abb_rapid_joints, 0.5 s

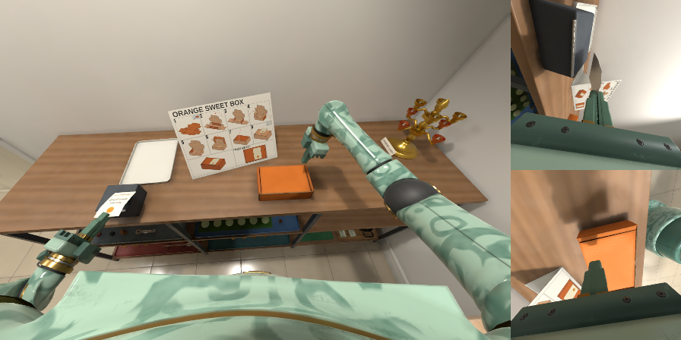R joints 52 19 -41 66 89 -116 -29, 544 -177 140, -2 17 -99, -99 -10 1, 0. L joints -8 83 -69 93 -79 -84 110, 290 486 135, 97 -22 -13, 14 2 99, 0. Torso joints 431. Base. Head 2 54. Camera 111 3 659, 59 2 -81, 3 -100 0
T_ROB_R: MoveAbsJ [51.8,18.5,-41.0,66.2,89.0,-116.4,-29.5], vmax, fine, tool0;
T_ROB_R: g_MoveTo 0.0;
T_ROB_L: MoveAbsJ [-7.5,83.3,-69.3,92.7,-78.9,-84.0,110.1], vmax, fine, tool0;
T_ROB_L: g_MoveTo 0.2;
Set_torso [431.3];
Set_base [0.0,0.0,0.0];
Set_head [2.0,54.0];

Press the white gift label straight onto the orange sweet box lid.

T_ROB_R: MoveAbsJ [51.9,18.7,-41.0,66.7,89.4,-116.7,-29.0], vmax, fine, tool0;
T_ROB_L: MoveAbsJ [0.6,76.3,-71.6,109.2,-73.4,-71.8,81.2], vmax, fine, tool0;
T_ROB_L: g_MoveTo 0.0;
Set_torso [429.7];
Set_base [0.1,-0.1,0.0];
Set_head [1.9,54.0];
